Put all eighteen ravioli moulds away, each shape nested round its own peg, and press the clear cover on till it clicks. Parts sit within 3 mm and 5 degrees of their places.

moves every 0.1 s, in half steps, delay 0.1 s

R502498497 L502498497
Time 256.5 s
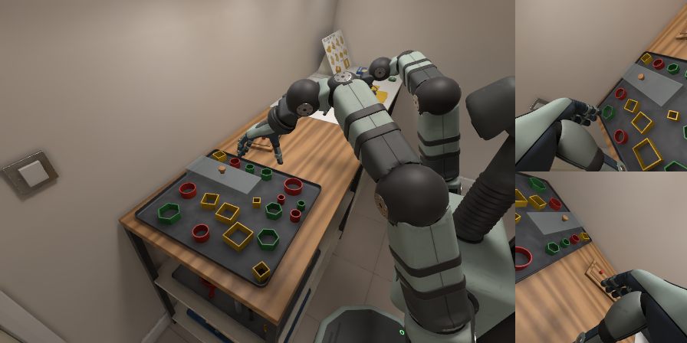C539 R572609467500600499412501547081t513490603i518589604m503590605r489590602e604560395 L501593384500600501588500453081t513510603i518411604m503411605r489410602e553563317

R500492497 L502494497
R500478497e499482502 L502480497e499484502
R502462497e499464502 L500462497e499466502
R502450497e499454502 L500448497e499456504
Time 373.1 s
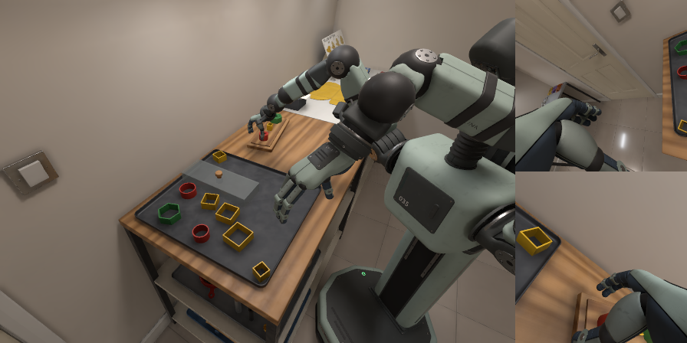C539 R497646495498600500435499576062t512502604i520577606m505577606r492534555e561554444 L518578329500600501594500535081t513510603i518411604m503411605r489410602e604548323

R463498395498482499500
R461498394498482499500
R461498394500482500500
R461498394500482500500
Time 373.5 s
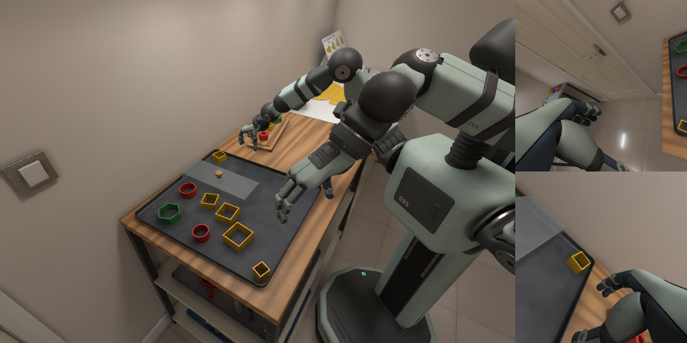C539 R487646471499600500425500566063t512502604i520577606m505577606r492534555e558554430 L519578329500600501594500535081t513510603i518411604m503411605r489410602e604548323

R463498395500482500500
R463496395500480500500
R463498395500480500500
R461498394500482500500
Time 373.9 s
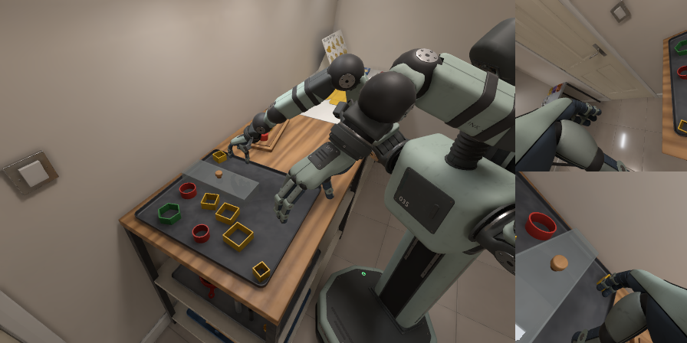C539 R479646449500600500416500555063t512502604i520577606m505577606r492534555e557556420 L519578329500600501594500535081t513510603i518411604m503411605r489410602e604548323

R461498394500482500500
R464498393500482500500
R464498393500482500500
R463498395499482502500
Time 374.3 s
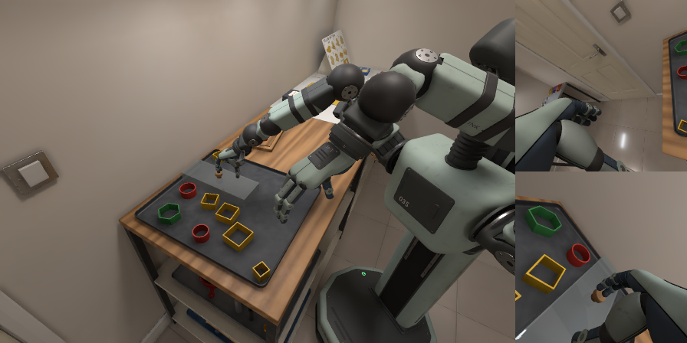C539 R472646429500600500411500545063t512502604i520577606m505577606r492534555e555558413 L519578329500600501594500535081t513510603i518411604m503411605r489410602e604548324

R463498395499482502500
R463498395500482500500
R463498395500482500500
R463506395500480500500
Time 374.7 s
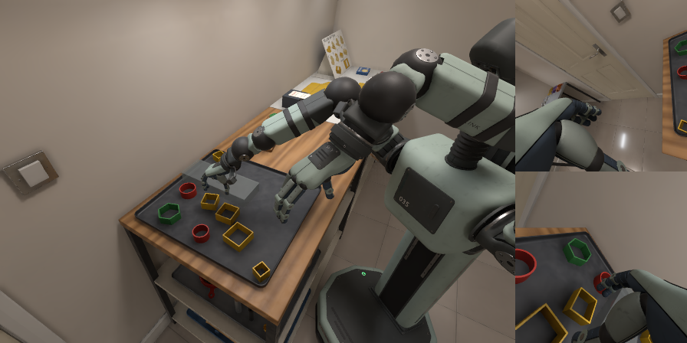C539 R462646405500600500405500531063t512502604i520577606m505577606r492534555e551566403 L519578329500600501594500535081t513510603i518411604m503411605r489410602e604548324

R465516399500480500500
R469532415500484500500
R478544434499486502500
R488548460499490502500
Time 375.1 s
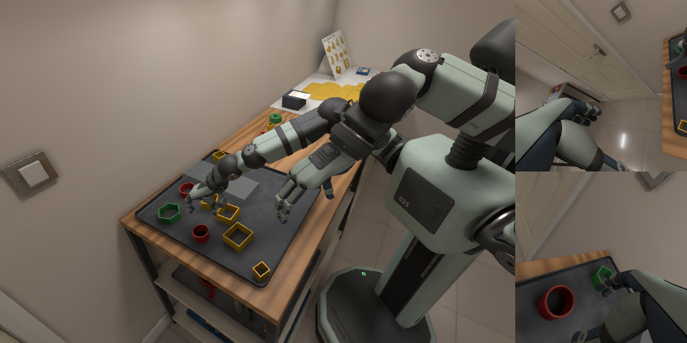C539 R455651385501600500402501519063t512502604i520577606m505577606r492534555e545577397 L519578329500600501594500535081t513510603i518411604m503411605r489410602e604548323

R496542482499492502500
R501524496
R502508501
hold
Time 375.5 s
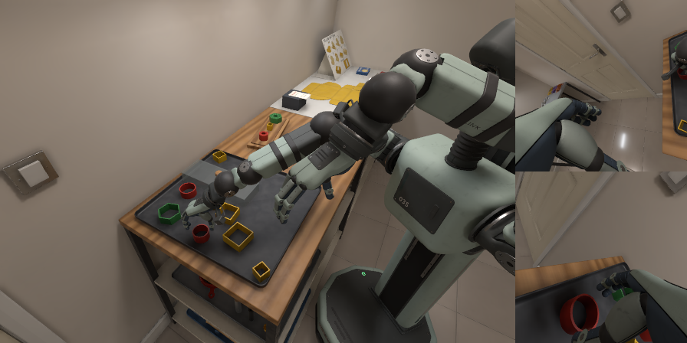C539 R453659381500600500401500514063t512502604i520577606m505577606r492534555e543581396 L519578329500600501594500535081t513510603i518411604m503411605r489410602e604548323

hold
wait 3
R503498502
hold
hold
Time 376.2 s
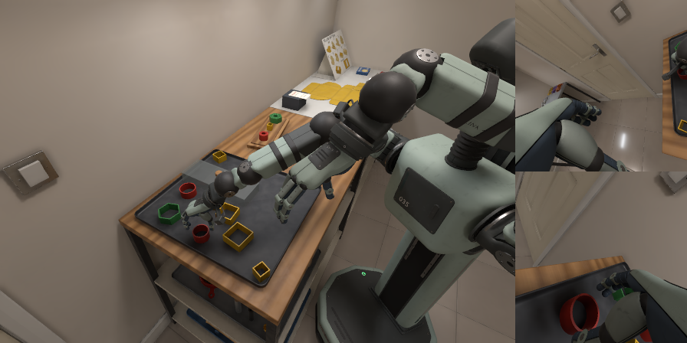C539 R453659382500600500401500515063t512502604i520577606m505577606r492534555e543581396 L519578329500600501594500535081t513510603i518411604m503411605r489410602e604548323

hold
R500512500
R500524500t500502500i500499500m500498500
R502530501t500505500i500496500m500495500
R502528501t500505500
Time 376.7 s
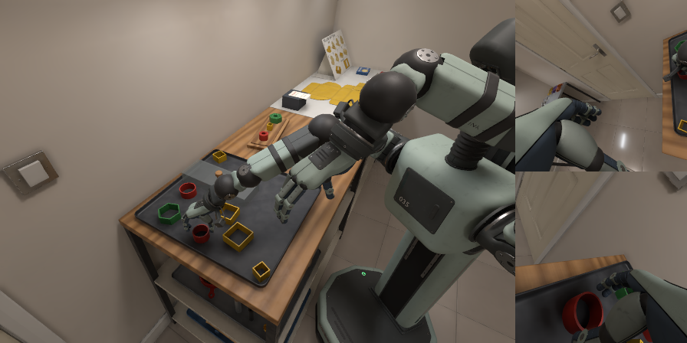C539 R453663382500600500401500515059t512504604i520576606m505575606r492534555e542584396 L519578329500600501594500535081t513510603i518411604m503411605r489410602e604548323

R502516501t500505500i500496500m500495500
R503506500t500505500i500496500m500495500
Rt500505500i500496500m500495500
Rt500505500i500496500m500495500
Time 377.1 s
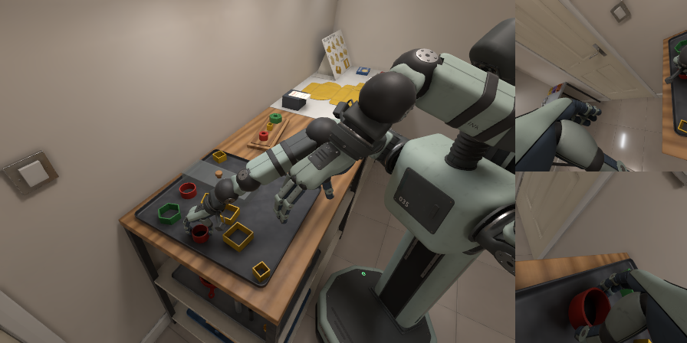C539 R453666382500600500401500515050t512509604i520571606m505570606r492534555e541585396 L519578329500600501594500535081t513510603i518411604m503411605r489410602e604548323

Rt500499500i500495500m500500499
Rt500501500i500500499m500499499
Rt500506500i500499500m500497499
Rt501512499i499498500m500494499r500500498
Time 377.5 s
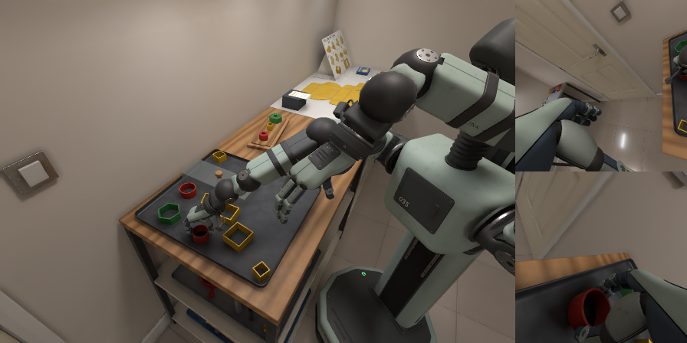C539 R453666382500600500401500515049t512508604i520569605m505569605r492534555e541585396 L519578329500600501594500535081t513510603i518411604m503411605r489410602e604548323

R503494500t501513499i499495500
R503480500m500494499r500500498
R504462501i500494500m500493499r500500498
R504446501t500512499r500500498
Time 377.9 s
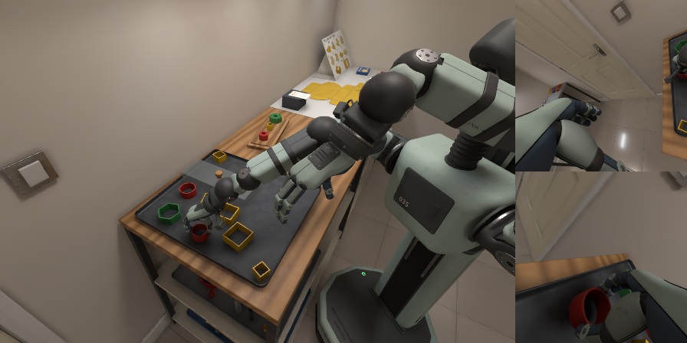C539 R453662382500600500401500515046t513510604i520569605m505569605r492534553e542583396 L519578329500600501594500535081t513510603i518411604m503411605r489410602e604548323

R503434502r500500498
R507426513500506500500
R514424531500512500500r500500498
R524436557500516500500
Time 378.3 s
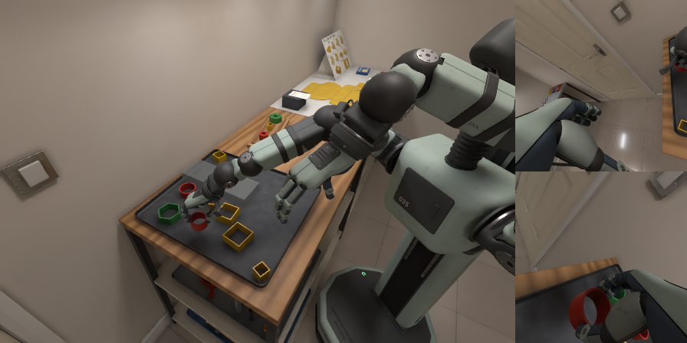C539 R454648385500600499402500519046t512510605i520569606m505569605r492534550e546575398 L519578329500600501594500535081t513510603i518411604m503411605r489410602e604548323

R533454581501516498500
R539476596501518498500r500501498e524456524
R541490600500518500500
R541498600500518500500
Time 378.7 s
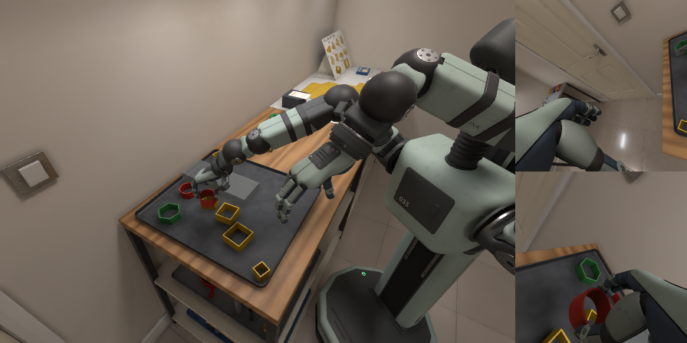C539 R461642403500600500405500531046t512510605i520569606m505569605r492535548e552564403 L519578329500600501594500535081t513510603i518411604m503411605r489410602e604548323

R541498600500516500500
R543498602500516500500r500501499
R541498603502518501500
R541498600502518501500
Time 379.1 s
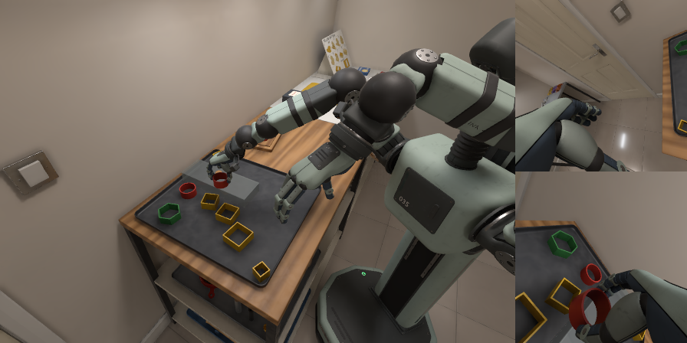C539 R469642425500600500409500542046t512510605i520569606m505569605r492536547e556558411 L519578329500600501594500535081t513510603i518411604m503411605r489410602e604548323

R541498600501518498500
R541498600501518498500
R541498600500518500500
R542498599500518500500
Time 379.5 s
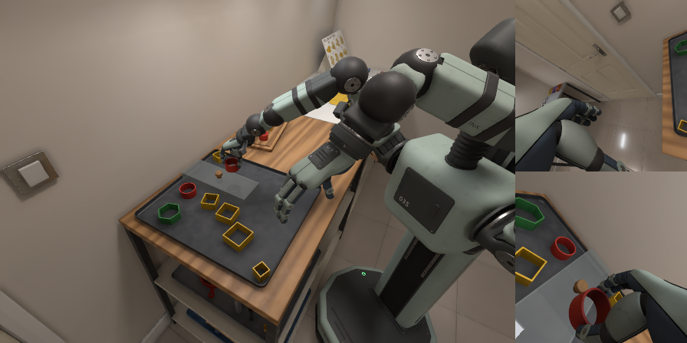C539 R478642446500600500415500553046t512510605i520569606m505569605r492536547e559554420 L519578329500600501594500535081t513510603i518411604m503411605r489410602e604548323

R542498599500516500500
R542498599500516500500
R541496600500518500500
R541496600502518501500
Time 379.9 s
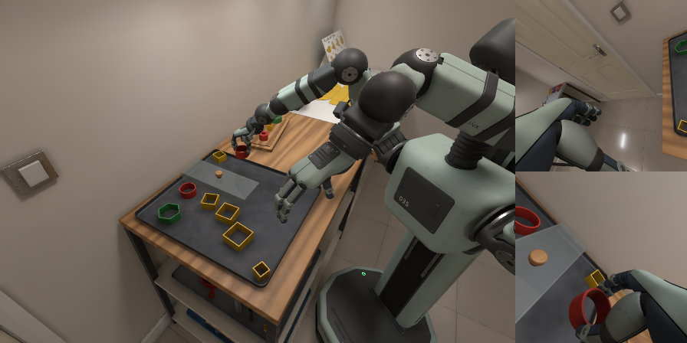C539 R486642467500600499423500563046t512510605i520569606m505569605r492536547e561552430 L519578329500600501594500535081t513510603i518411604m503411605r489410602e604548323

R542498599503518500500
R542498599501518498500
R541498600500518500500
R543498602500516500500
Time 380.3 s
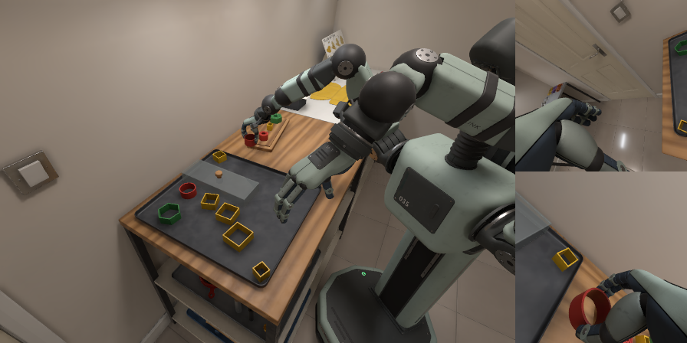C539 R494642488500600500431500573046t512510605i520569606m505569605r492536547e562552440 L519578329500600501594500535081t513510603i518411604m503411605r489410602e604548323

R541498600502516501500
R542502599502518501500
R542506596500518500500e491520538
R538516585500516500500e479526530
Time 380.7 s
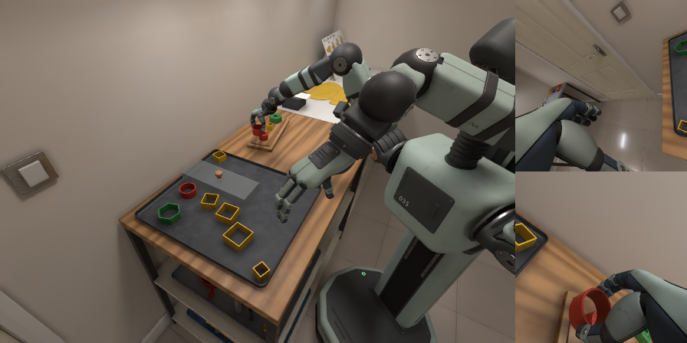C539 R501643506500600500440500580046t512510605i520569606m505569605r492536547e563554448 L519578329500600501594500535081t513510603i518411604m503411605r489410602e604548323

R532526570500514500500e479528530
R520532546502510501500
R512532524502506501500
R507520511
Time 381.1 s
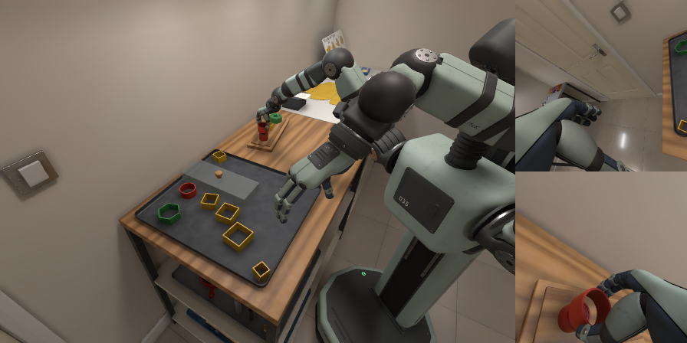C539 R506648520500600500447500585046t512510605i520569606m505569605r492536547e560559454 L519578329500600501594500535081t513510603i518411604m503411605r489410602e604548323

R504506501
hold
hold
hold
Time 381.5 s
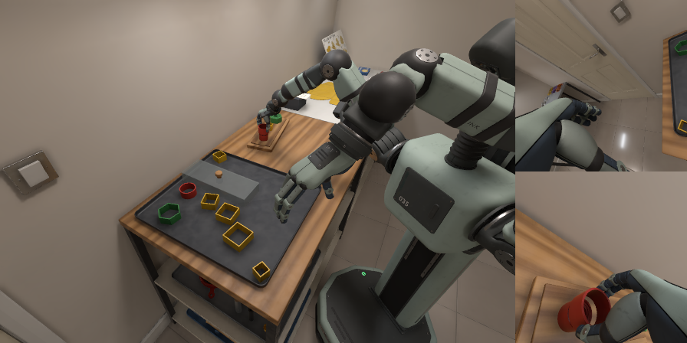C539 R506650520500600500447500585046t512510605i520569606m505569605r492536547e559560456 L519578329500600501594500535081t513510603i518411604m503411605r489410602e604548323

hold
hold
R501498498
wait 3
R504498498499500502500
R505500496495500504500
R504502498
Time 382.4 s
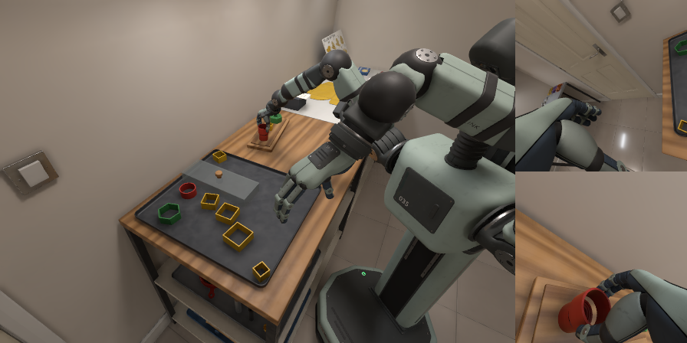C539 R506650520500600500447500585046t512510605i520569606m505569605r492536547e559560456 L519578329500600501594500535081t513510603i518411604m503411605r489410602e604548323

R504506498
R503508500
R501510498
R501508498
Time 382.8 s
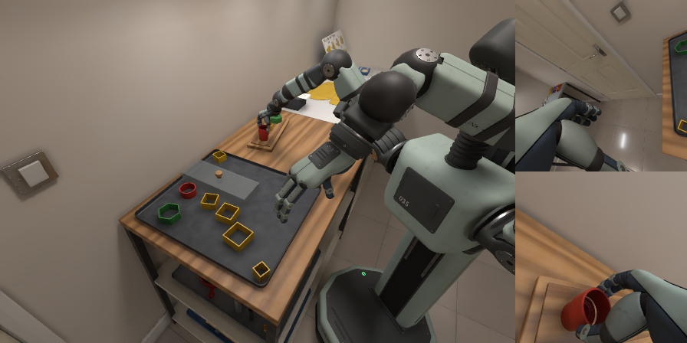C539 R507652520499600498448501585046t512510605i520569606m505569605r492536547e560561457 L519578329500600501594500535081t513510603i518411604m503411605r489410602e604548323

R504508498
R504508498
R504508498t502512499i499495499
R501508498
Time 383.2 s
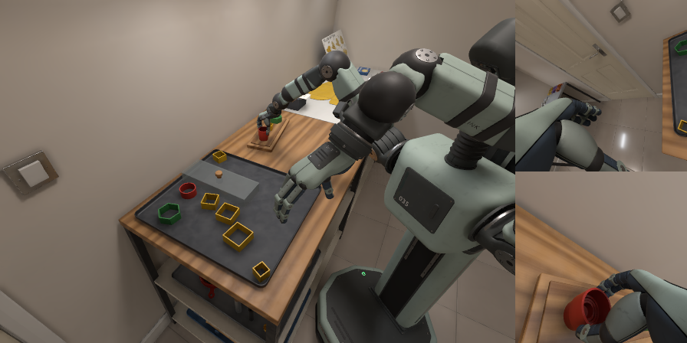C539 R507654520499600498448501585046t512510605i520569606m505569605r492536547e559562458 L519578329500600501594500535081t513510603i518411604m503411605r489410602e604548323

R501508498
R503508500
R503508500
R504510498
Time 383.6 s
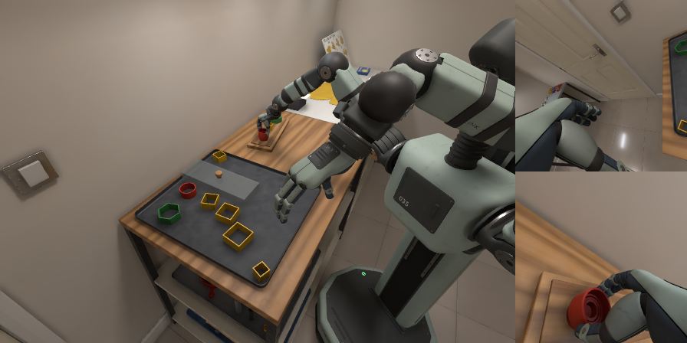C539 R506656520498600498448501585046t514510605i520569605m505569605r492536547e558563458 L519578329500600501594500535081t513510603i518411604m503411605r489410602e604548323

R504508498t499512499
R504508498
R501508498
R501506498
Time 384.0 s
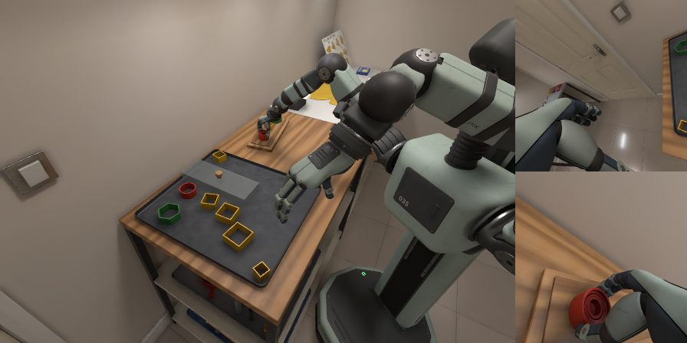C539 R507659520499600498447501585046t513510605i520569605m505569605r492536547e558564459 L519578329500600501594500535081t513510603i518411604m503411605r489410602e604548323

hold
hold
hold
Rt500506500i500498500m500497500
R503500500t501500500i500499500m500499500
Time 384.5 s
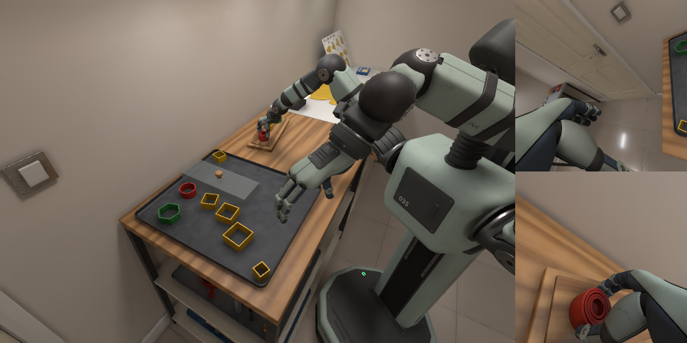C539 R507660520498600498447501585046t513510605i520569605m505569605r492536547e557564459 L519578329500600501594500535081t513510603i518411604m503411605r489410602e604548323

Rt500499500i500501500m500501500
hold
Rt500499500i500502500m500501500
R503494500m500502500
R504478498t500495500i500505500m500505500
